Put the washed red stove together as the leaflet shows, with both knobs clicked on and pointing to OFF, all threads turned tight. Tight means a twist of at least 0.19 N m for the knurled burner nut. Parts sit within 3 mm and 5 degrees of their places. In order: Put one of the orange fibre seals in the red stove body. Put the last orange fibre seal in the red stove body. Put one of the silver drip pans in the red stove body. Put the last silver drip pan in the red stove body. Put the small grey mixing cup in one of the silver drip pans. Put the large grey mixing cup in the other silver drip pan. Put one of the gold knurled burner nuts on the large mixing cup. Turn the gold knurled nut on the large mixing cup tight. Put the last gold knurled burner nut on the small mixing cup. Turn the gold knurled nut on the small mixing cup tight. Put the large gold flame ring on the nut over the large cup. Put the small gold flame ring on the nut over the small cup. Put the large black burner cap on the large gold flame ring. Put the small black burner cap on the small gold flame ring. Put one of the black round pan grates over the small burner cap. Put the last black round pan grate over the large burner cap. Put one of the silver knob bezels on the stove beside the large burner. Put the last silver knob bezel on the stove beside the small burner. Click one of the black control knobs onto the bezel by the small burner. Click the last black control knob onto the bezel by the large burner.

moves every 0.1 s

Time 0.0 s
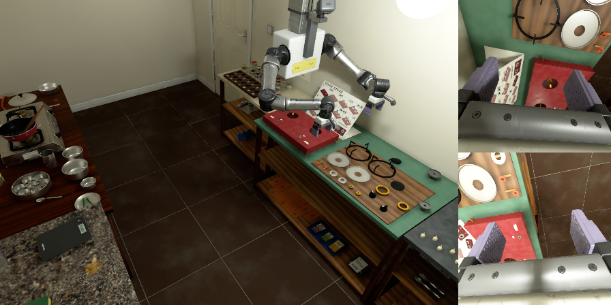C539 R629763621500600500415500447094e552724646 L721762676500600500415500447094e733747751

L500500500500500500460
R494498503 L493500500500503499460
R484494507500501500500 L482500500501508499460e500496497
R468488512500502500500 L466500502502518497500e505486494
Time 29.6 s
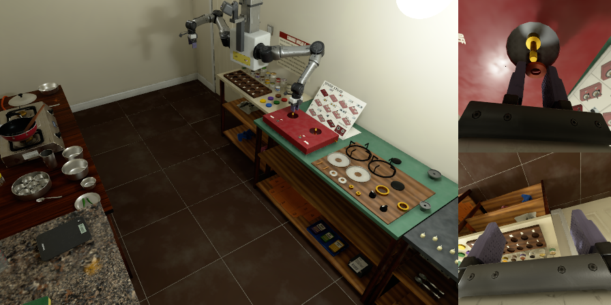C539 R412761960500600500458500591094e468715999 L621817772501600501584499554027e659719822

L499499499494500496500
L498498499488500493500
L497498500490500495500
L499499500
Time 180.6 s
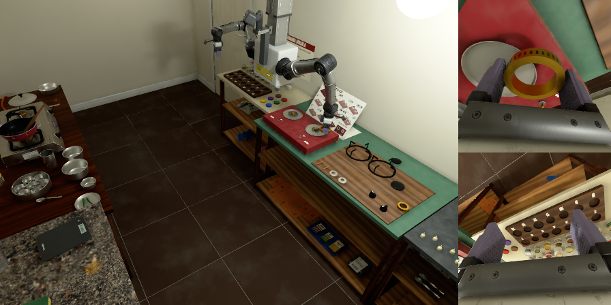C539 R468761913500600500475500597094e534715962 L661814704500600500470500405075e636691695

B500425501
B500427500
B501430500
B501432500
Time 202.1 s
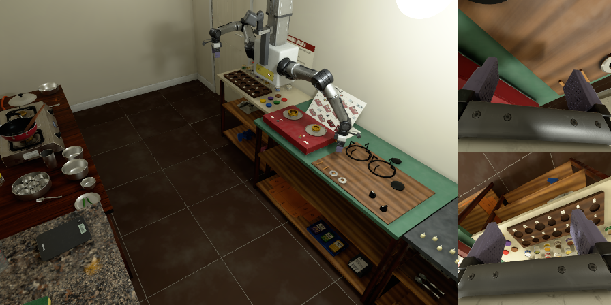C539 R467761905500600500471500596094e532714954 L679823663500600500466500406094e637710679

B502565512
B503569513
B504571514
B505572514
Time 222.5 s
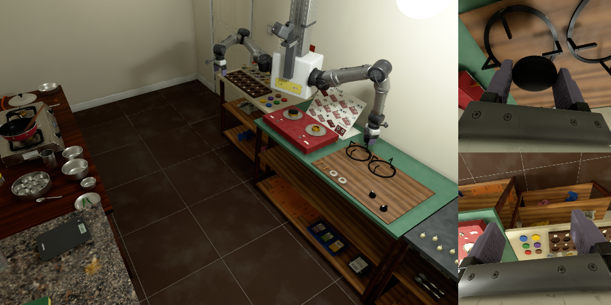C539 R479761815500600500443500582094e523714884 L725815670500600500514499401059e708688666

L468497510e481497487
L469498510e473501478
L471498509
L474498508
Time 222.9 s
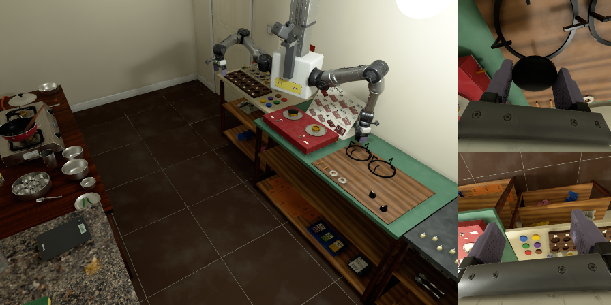C539 R479761815500600500443500582094e523714884 L712814674500600500513500401059e698688659

L484498505
L493499501
hold
hold
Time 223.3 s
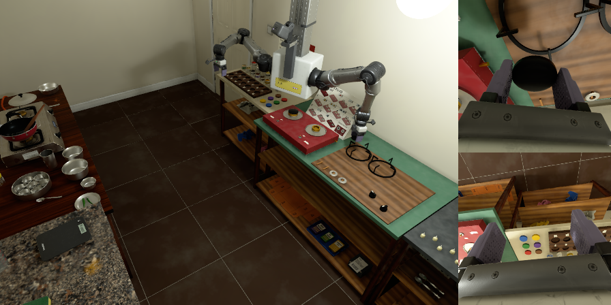C539 R479761815500600500443500582094e523714884 L707813675500600500513500401059e694688656

L500500500
B498495498
B495485494
B491472490
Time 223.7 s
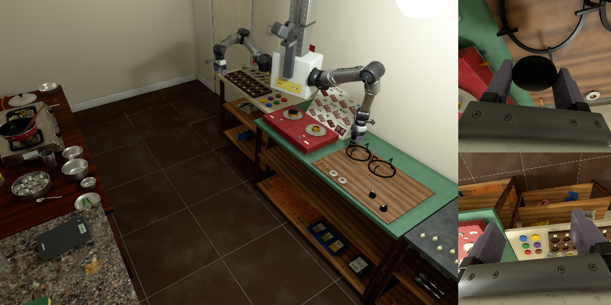C539 R479761816500600500444500583094e523714887 L707813675500600500513500401059e692688658

B486461486
B483451483
B482444480
B481439478
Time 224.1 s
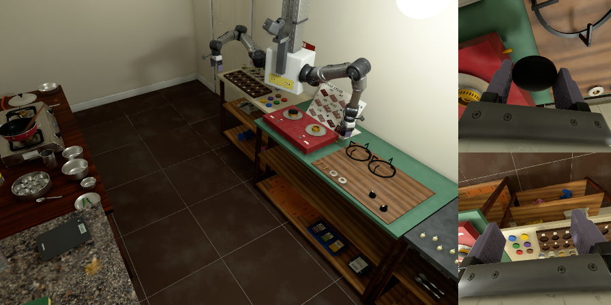C539 R470761842500600500448500585094e517714908 L690813689500600500508500400059e676688671

B481436476
B482436477
B484438478
B486443480
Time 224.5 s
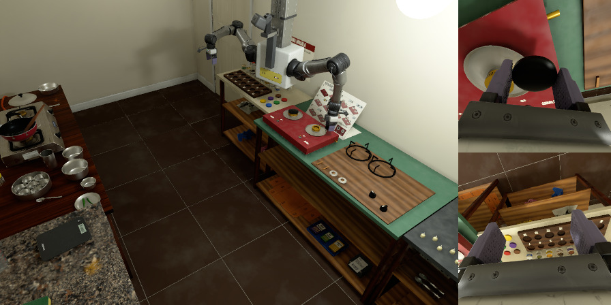C539 R458761875500600500454500589094e511714937 L668813707500600500501500400059e653688690

B489450482
B492460485
B494471489
B496483494
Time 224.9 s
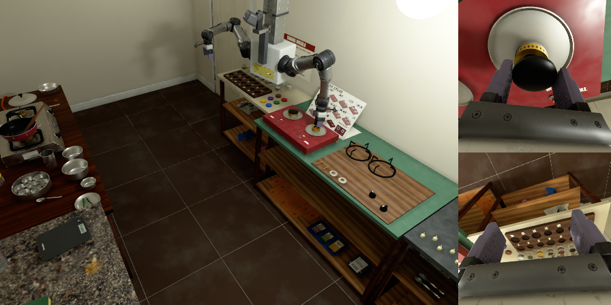C539 R452761895500600500458500591094e507714956 L654813719500600500497500400059e637688703

hold
hold
hold
hold
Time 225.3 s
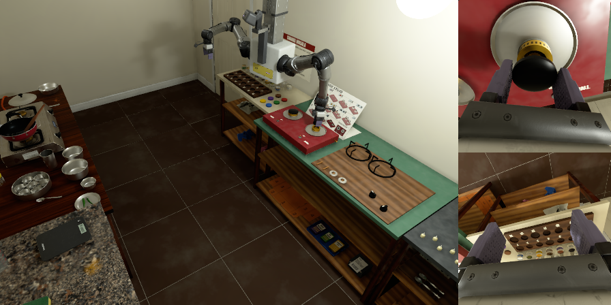C539 R451761897500600500458500591094e507714957 L653813720500600500496500400059e636688704

hold
hold
hold
L499506499
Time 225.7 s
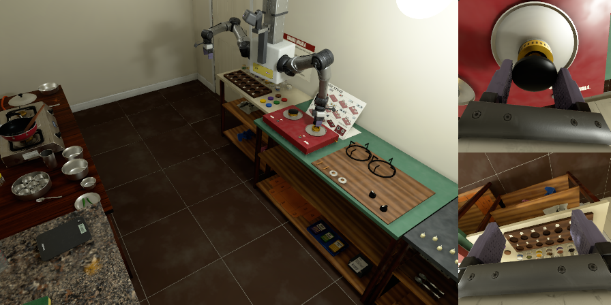C539 R451761897500600500458500591094e507714957 L653813720500600500496500400059e636688704

L498513500
L498516500
L499515500
L500512500
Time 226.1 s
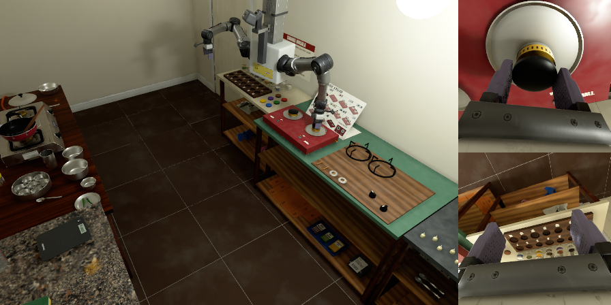C539 R451761897500600500458500591094e507714957 L652818720500600500496500400059e636695700

L500509500
hold
L500503500
hold
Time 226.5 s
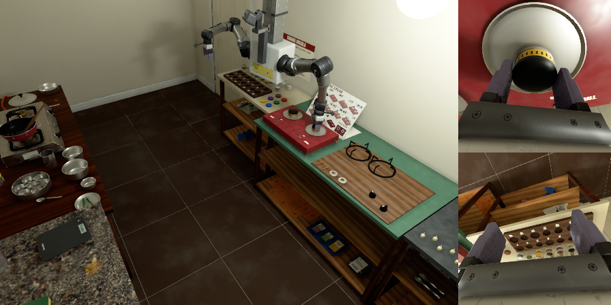C539 R451761897500600500458500591094e507714957 L652821720500600500496500400059e636698699

hold
L500501500500500500510
L500501500500500500509
hold
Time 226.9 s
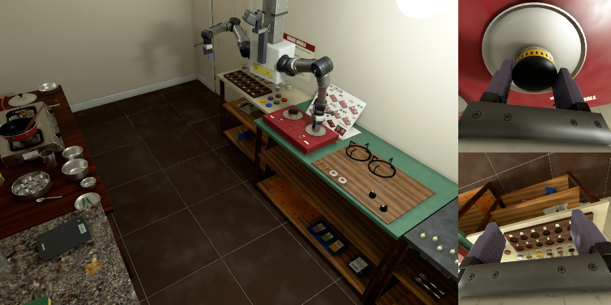C539 R451761897500600500458500591094e507714957 L652821720500600500496500400059e636698699

hold
hold
hold
L501495500
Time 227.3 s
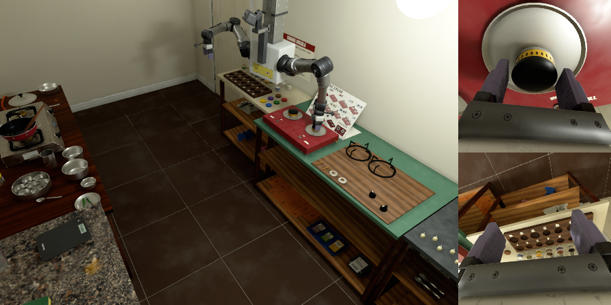C539 R451761897500600500458500591094e507714957 L652821720500600500496500400068e636698699

L502486499
L511483494500503500500
L525487485500508500500
L536493480500512500500e539486525
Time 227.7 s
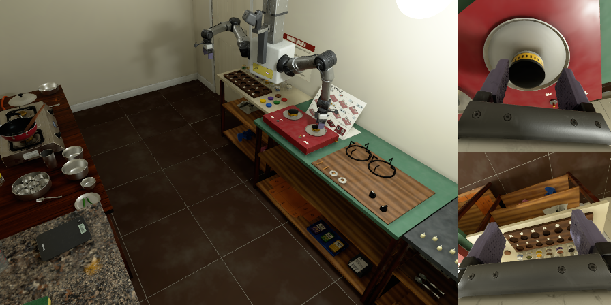C539 R451761897500600500458500591094e507714957 L657816717500600500491500400068e641691705

L538499480500515500500e528497515
L535503481500517500500e505509497
L534504481500519500500e490516486
L541504477500524500500e489522483
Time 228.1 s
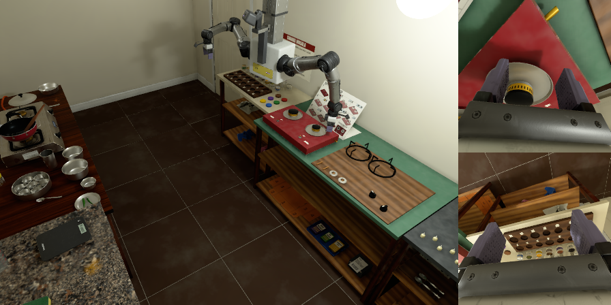C539 R451761897500600500458500591094e507714957 L674817708499600500464500407068e646693706

L549505473500529500500
L553506471500531499500
L553506471500531499500
L552506471500528500500
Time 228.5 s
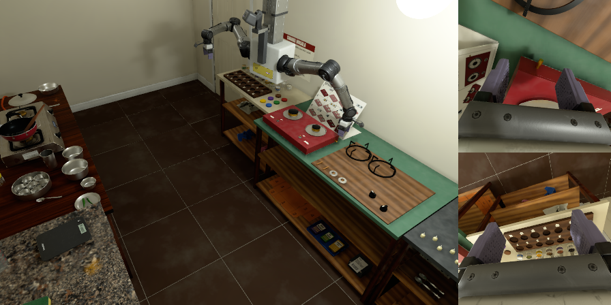C539 R451761897500600500458500591094e507714957 L696819696500600501428500431068e649705702

L548506473500523500500
L538505479499516500500
L525504486499509500500
L512502493499504500500
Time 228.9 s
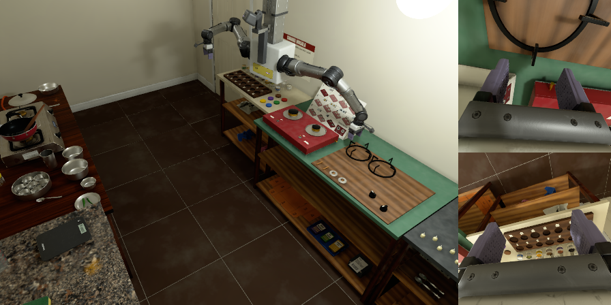C539 R451761897500600500458500591094e507714957 L711821688499600501415500447068e656715703

L504501497
hold
hold
L499509499500500499460
